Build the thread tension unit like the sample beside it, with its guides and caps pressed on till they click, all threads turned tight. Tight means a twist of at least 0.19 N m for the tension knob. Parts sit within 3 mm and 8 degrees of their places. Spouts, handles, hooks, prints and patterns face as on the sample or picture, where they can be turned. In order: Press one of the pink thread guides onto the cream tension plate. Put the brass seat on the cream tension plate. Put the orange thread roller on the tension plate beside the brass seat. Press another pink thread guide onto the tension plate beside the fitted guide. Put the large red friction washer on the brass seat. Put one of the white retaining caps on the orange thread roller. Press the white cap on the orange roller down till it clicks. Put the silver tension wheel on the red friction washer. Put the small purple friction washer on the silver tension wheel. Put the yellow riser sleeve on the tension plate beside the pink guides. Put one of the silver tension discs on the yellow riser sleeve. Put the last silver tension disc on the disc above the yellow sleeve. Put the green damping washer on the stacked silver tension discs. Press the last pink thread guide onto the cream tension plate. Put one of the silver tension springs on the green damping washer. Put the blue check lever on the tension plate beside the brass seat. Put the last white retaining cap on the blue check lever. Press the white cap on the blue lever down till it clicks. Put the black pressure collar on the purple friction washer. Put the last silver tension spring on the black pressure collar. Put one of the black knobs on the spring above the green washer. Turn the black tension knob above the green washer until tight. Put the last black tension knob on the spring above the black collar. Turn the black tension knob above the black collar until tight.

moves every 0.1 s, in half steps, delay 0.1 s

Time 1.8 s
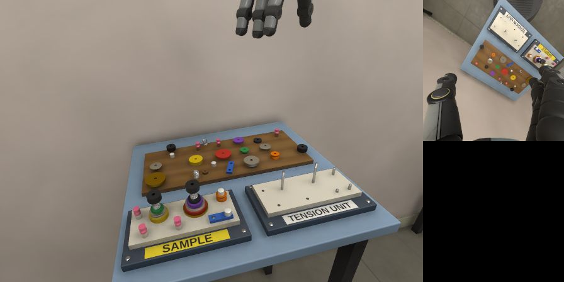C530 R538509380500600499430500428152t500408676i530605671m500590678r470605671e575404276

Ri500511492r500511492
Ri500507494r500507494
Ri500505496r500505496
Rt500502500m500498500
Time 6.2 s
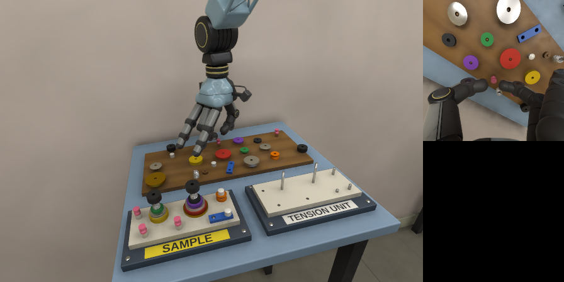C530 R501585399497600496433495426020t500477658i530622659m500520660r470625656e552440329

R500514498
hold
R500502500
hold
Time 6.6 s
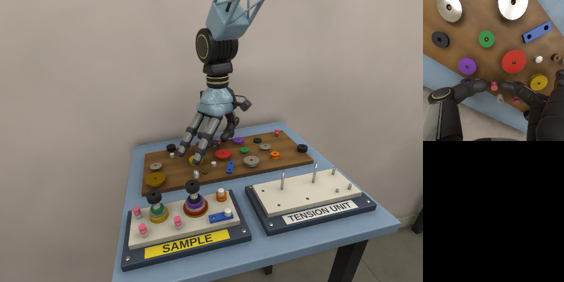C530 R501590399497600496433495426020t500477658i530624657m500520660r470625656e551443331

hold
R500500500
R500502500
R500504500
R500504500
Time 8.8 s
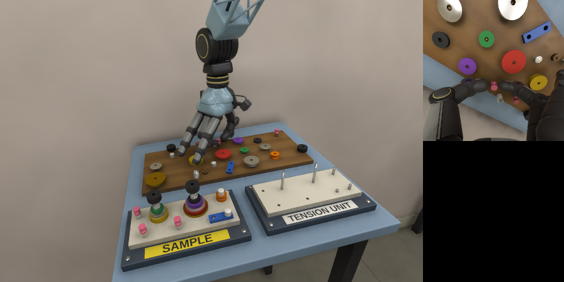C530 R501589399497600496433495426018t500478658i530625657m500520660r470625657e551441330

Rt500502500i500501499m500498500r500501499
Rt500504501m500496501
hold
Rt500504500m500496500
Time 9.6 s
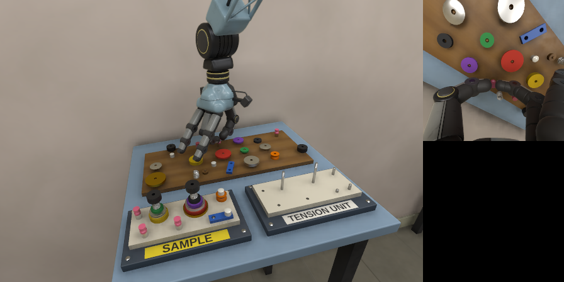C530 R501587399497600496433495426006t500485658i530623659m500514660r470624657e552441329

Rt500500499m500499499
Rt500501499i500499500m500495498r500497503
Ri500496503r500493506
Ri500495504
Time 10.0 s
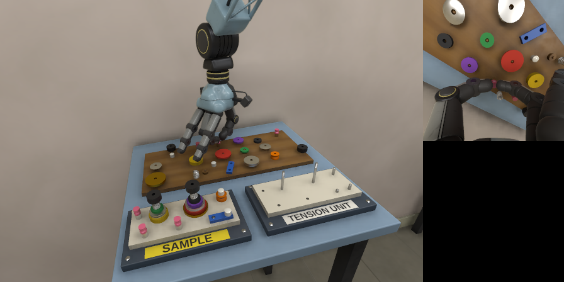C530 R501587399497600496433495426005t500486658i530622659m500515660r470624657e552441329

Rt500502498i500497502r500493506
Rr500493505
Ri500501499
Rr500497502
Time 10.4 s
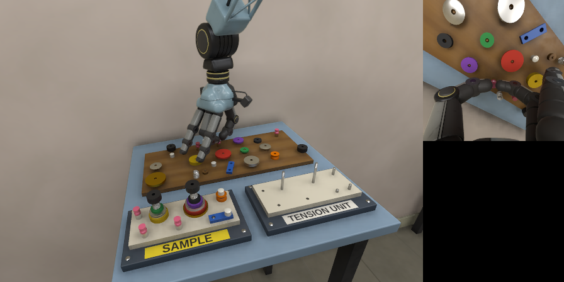C530 R501587399497600496433495426005t500486658i530611668m500514660r470616665e552441329

Rr500496503
R500496498i500503498r500495503
R500492498
R500486498
R500480498500502500500i500501499r500496502
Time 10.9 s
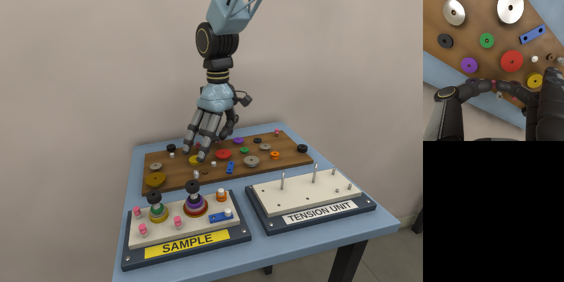C530 R501587398497600496433495426005t500486658i530611668m500514660r470608670e552440329

R503474494500504500500
R505472486500510500500
R517470461500530500500i500498501r500498501
R528468434500548500500i500497502
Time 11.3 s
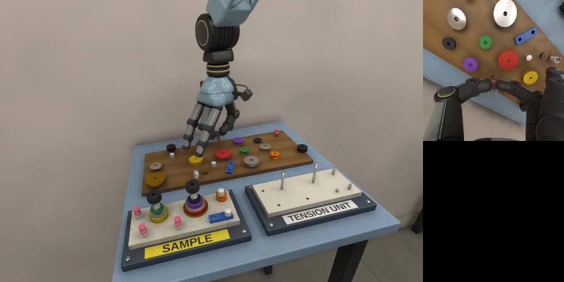C530 R502582397496600496431495428005t500486658i530612667m500514660r470604672e553437326

R536470411500562500500i500496502
R541478401500568500500i500496502
R543484399498570500500
R545486398498570502500i500495502
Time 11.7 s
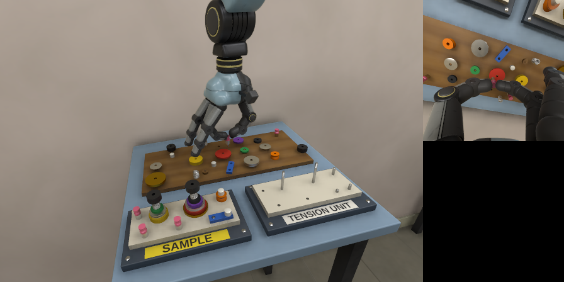C530 R509576381495600499408495462005t500486658i530607670m500514660r470603672e554425311

R543486397498570500500
R545486398498570500500
R543486399498570500500
R543486399498570500500
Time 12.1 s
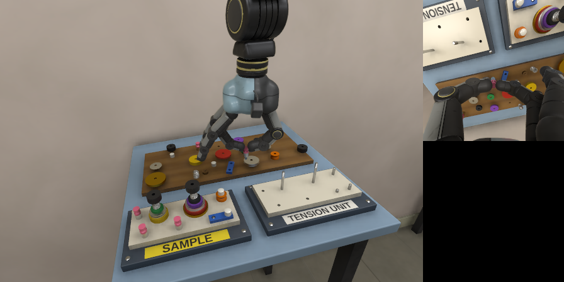C530 R518573360494600501401494512005t500486658i530602672m500514660r470603672e555414294

R543492399498568500500
R541500405498566500500
R533516423498556500500
R523530444498544500500
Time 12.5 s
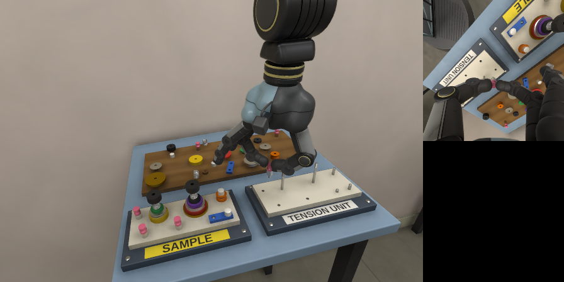C530 R527572339495600504419494558005t500486658i530602672m500514660r470603672e558407277

R513534469498526498500
R505526486
R502514498
hold
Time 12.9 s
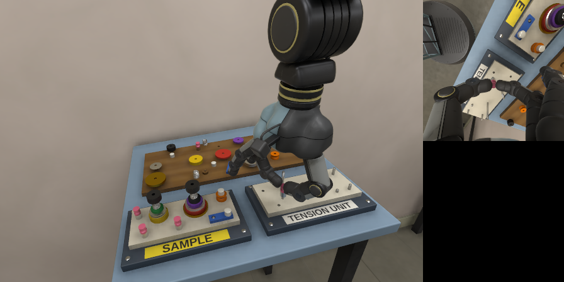C530 R531577331497600504433494574005t500486658i530602672m500514660r470603672e556407277

hold
hold
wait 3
R498502498
R494504497
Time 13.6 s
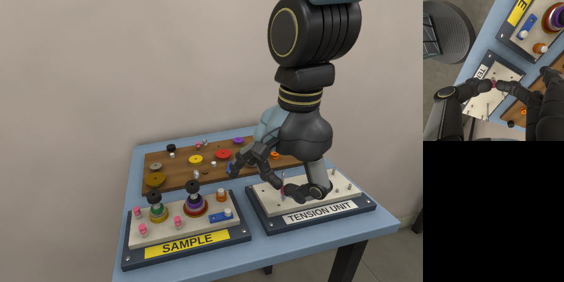C530 R531578331497600504433495574005t500486658i530602672m500514660r470603672e556407277

R490506497
R490508497
R492506497
R496504500
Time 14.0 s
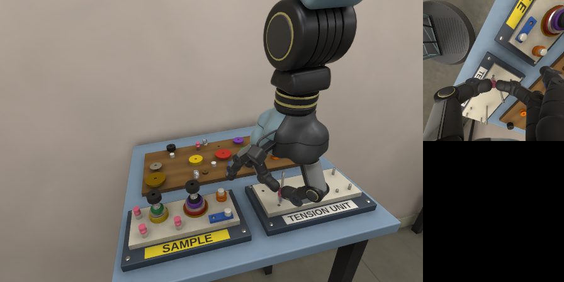C530 R529579331497600504433495574005t500486658i530602672m500514660r470603672e554408278

hold
R500502500
R500504500
R500506500
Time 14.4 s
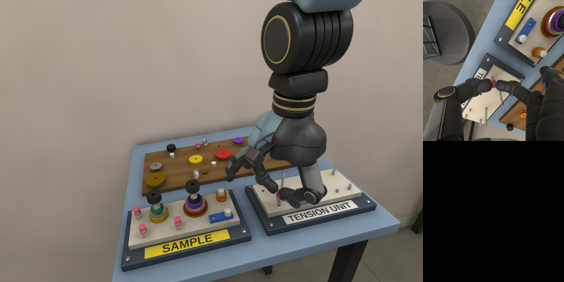C530 R529580331497600504433495574005t500486658i530602672m500514660r470603672e554408279

R500506500
R500506500
R500506500
R500506500
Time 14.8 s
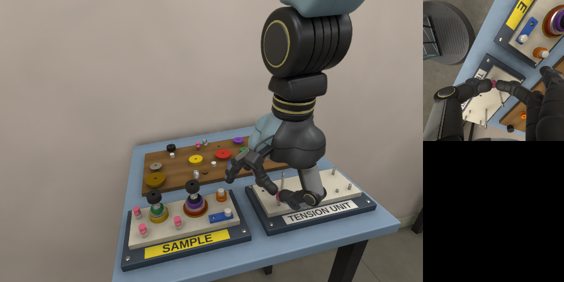C530 R529581331497600504433495574005t500486658i530602672m500514660r470603672e553409280

R500504500
R500504500
R500506500
R500506500
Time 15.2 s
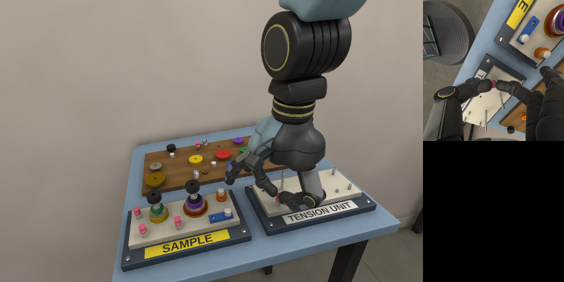C530 R529582331497600504433495574005t500486658i530602672m500514660r470603672e553409281

R500500500
hold
hold
hold
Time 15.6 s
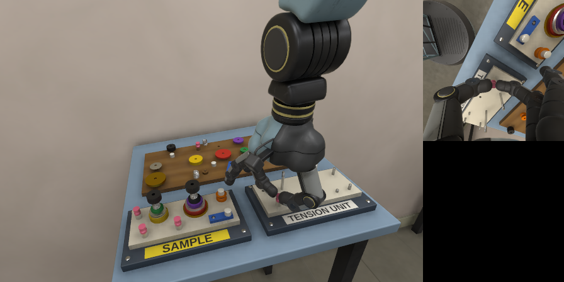C530 R529582331497600504433495574005t500485658i530602672m500514660r470603672e552409281

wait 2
R500504500
R500506500t500506497i500503499m500490495r500502499
R500508500t500510494i500502499m500483490
R500510500t500514492i500498501m500477486r500498501
R500514500i500494503r500494503
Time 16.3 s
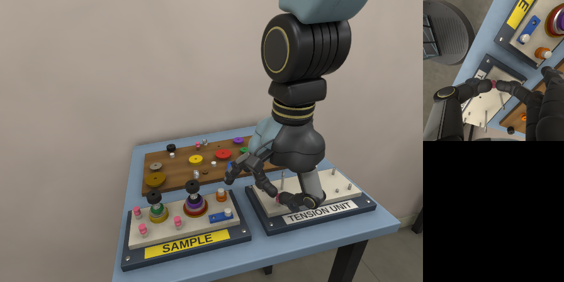C530 R529583331497600504433495574005t500486657i530604671m500514659r470604671e552409282

R500516500i500494503r500493504
R500514500i500495503r500494503
Ri500496502r500496502
hold
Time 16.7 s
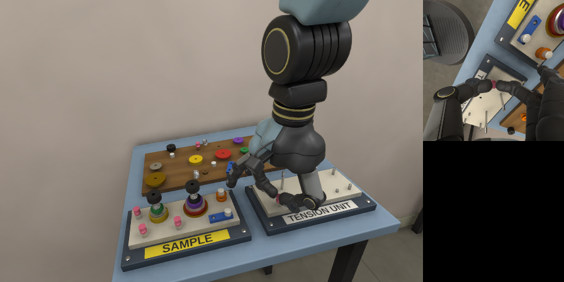C530 R529583331497600505433495574005t500486657i530598675m500514659r470597675e552410282

hold
R500510500i500498501r500499501
R500504500
R500500500
R500496500
hold
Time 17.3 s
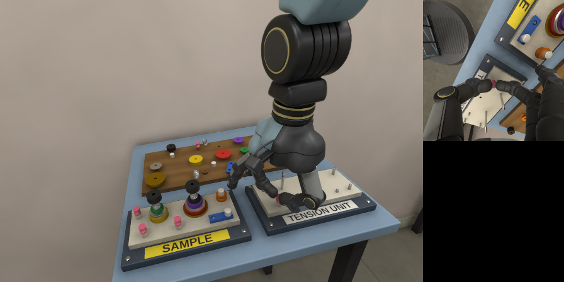C530 R529583331497600504433495574005t500486658i530595676m500514660r470595676e552410281

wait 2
Rt500507495m500488493
R500500500t500500499m500499500
Rt500499500m500501500
Rt500499500
Rt500498500m500502500
Rm500502500
Rt500495500i500510495m500504500r500510495
Ri500517491r500517490
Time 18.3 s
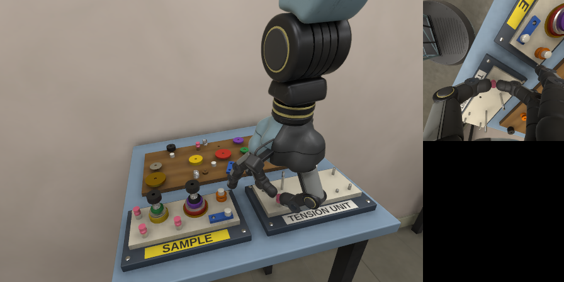C530 R529583331497600504433495574009t500484658i530595676m500515661r470596676e552409281

Ri500517490m500502500r500521487
R498496502i500516489r500518487
R492486503t500496500i500513490m500504500r500513490
R475478510500498500500t500492500m500507500
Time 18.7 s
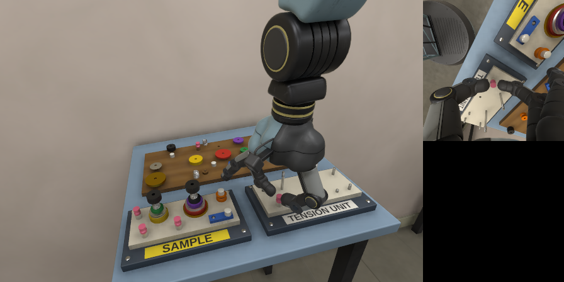C530 R528582331497600504433495574015t500480658i530615664m500518661r470618662e552409281

R444476523500496500500t500489501i500506496m500510500r500504496
R417480535498494500500t500488502i500504497m500511500r500502498
R400484541498492500500t500488501m500512501
R396486545498490500500t500490503m500510503
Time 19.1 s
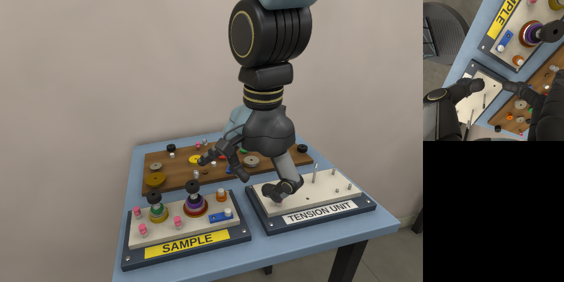C530 R516578336497600503430496572037t500469659i530624658m500529661r470624658e549410280

R394486545500490500500m500506503
R394486545500490500500i500503497
R394486545500492500500t500499501i500503497
R394486545500492500500
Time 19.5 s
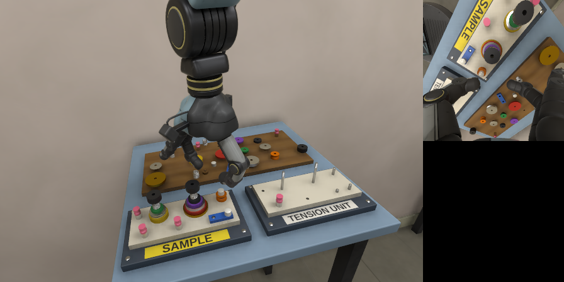C530 R494575345498600502426497567053t500461661i530619662m500537664r470625657e539415284

R394486545500492500500i500503497
R396492545500490500500i500503497
R400506543500490500500i500503497
R410526538500492500500i500503497
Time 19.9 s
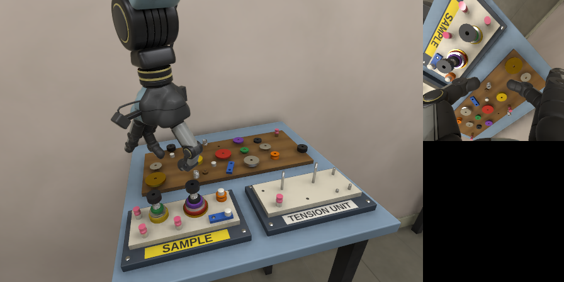C530 R472573355499600501421498562053t500461662i530617663m500537664r470625657e528422289

R435546526500494500500
R465552515500496502500i500505496
R485544509
R496526504
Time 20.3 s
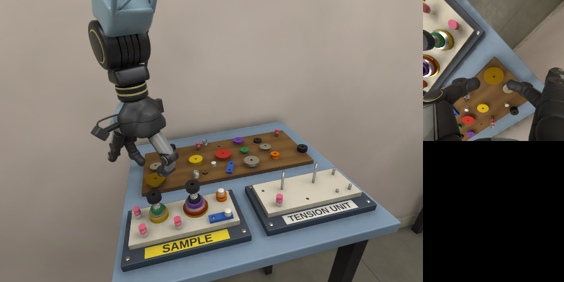C530 R460582359499600500419499559052t500461662i530617664m500537664r470625657e518432296

R500512500i500505496
Ri500505496
hold
hold
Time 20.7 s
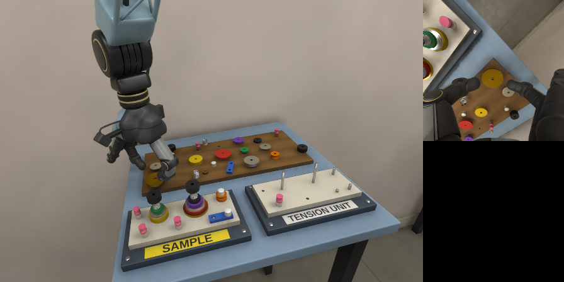C530 R459584360499600501419498559053t500461661i530623658m500537664r470625657e517434298

Ri500502498
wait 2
R502502500
R504506502
R506514503
R504518502
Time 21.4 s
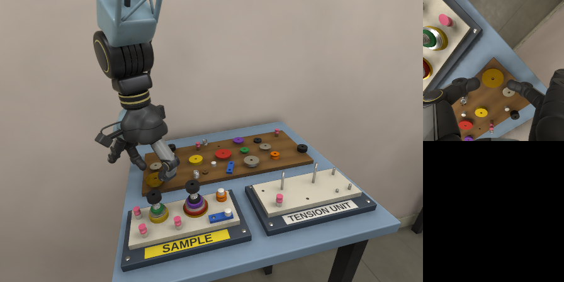C530 R460585360498600501419498559053t500461662i530623659m500537664r470625657e517434298

R502522500
R500522500
R500518500
R500512500
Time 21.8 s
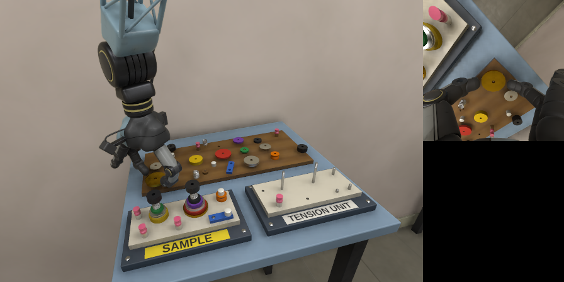C530 R460589360498600501419498559053t500461662i530623659m500537664r470625657e515436300

R500506500
hold
Rt500501497i500502498m500498497
Rt500505496m500495496
Rt500508497m500492497
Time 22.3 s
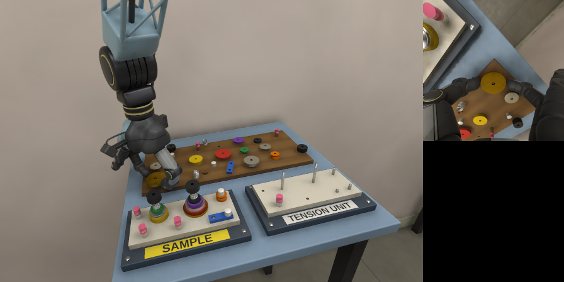C530 R460591360498600501419498559052t500462661i530623659m500536663r470625657e515437301

Rt500502501m500501500
Rt500499502i500501499m500498500r500497502
Rt500499501i500497502m500497499r500493506
Ri500495504m500496498r500493506
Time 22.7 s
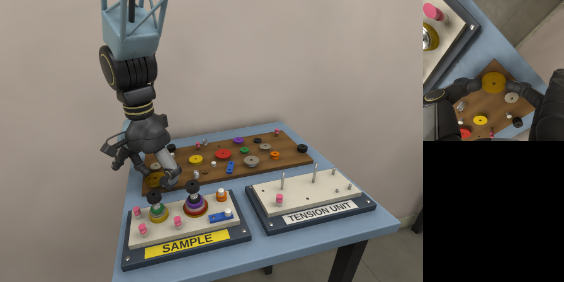C530 R460590360498600501419498559045t500465659i530622660m500533661r470624658e515437301

Rt500503497i500495504m500496498r500492506
Ri500498502r500492506
Ri500499501r500492506
Rt500504499m500495500r500492505
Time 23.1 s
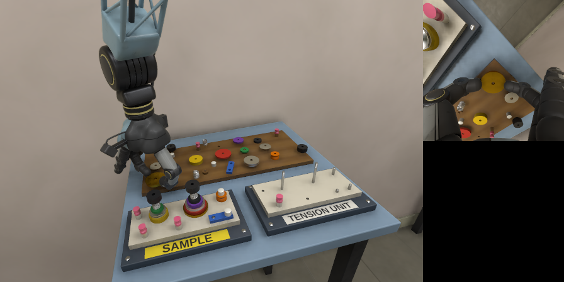C530 R460590360498600501419498559042t500465658i530613667m500531659r470614665e515437301

Rr500493504
Rr500495503
Ri500499500m500494498r500496502
Rt500504499i500499501r500495503
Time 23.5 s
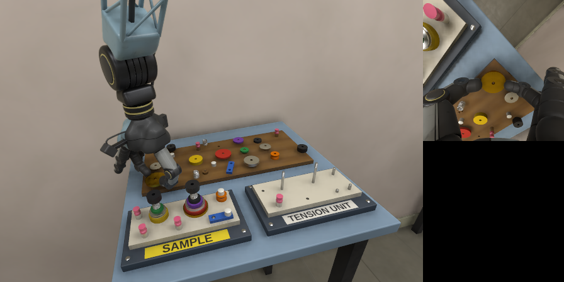C530 R460590360498600501419498559042t500466658i530613667m500531660r470606671e515437301

R500500500t500505499i500499501m500493498
R500498500t500505498i500501499m500492497r500496502
Ri500499500r500495502
R500498500r500495502
